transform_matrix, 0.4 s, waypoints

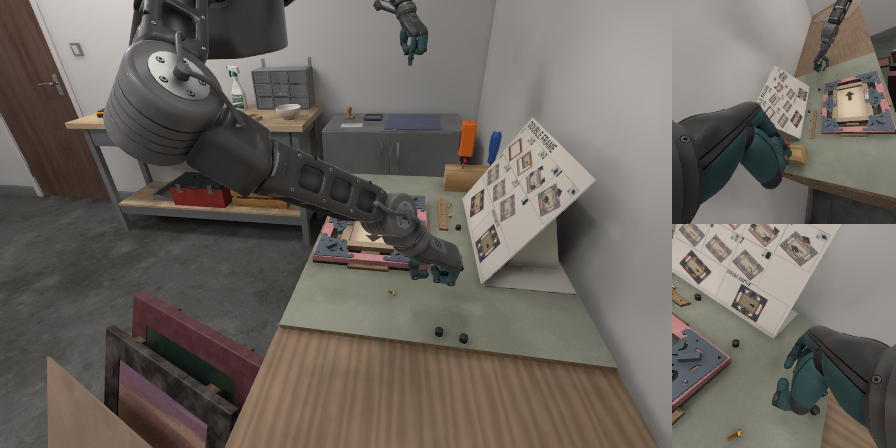R 461 -279 915, -5 20 -98, 98 19 -1, 8, tips 17 30 106, 18 64 108, 6 43 74, -10 40 65. L 380 400 1244, 0 0 -100, -58 82 0, 0, tips 21 -44 80, 17 -48 125, 6 -44 75, -10 -40 66. Base. Camera 402 -859 1392, -20 83 -52, 98 20 -5
right matrix: -0.182 0.982 -0.047 0.461 0.961 0.188 0.204 -0.279 0.209 -0.009 -0.978 0.915; gripper: 0.008; thumb: 0.017 0.030 0.106; index: 0.018 0.064 0.108; middle: 0.006 0.043 0.074; ring: -0.010 0.040 0.065
left matrix: -0.816 -0.579 0.002 0.380 -0.579 0.816 -0.003 0.400 0.000 -0.004 -1.000 1.244; gripper: 0.000; thumb: 0.021 -0.044 0.080; index: 0.017 -0.048 0.125; middle: 0.006 -0.044 0.075; ring: -0.010 -0.040 0.066
base: 0.000 0.000 0.000

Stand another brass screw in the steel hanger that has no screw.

right matrix: -0.564 0.802 -0.198 0.431 0.759 0.597 0.261 -0.280 0.327 -0.003 -0.945 0.881; gripper: 0.009; index: 0.018 0.065 0.108; middle: 0.006 0.043 0.075; ring: -0.010 0.040 0.066
left matrix: -0.816 -0.579 0.002 0.380 -0.579 0.816 -0.004 0.400 0.000 -0.005 -1.000 1.244; thumb: 0.021 -0.045 0.080; index: 0.017 -0.047 0.124; ring: -0.010 -0.040 0.067
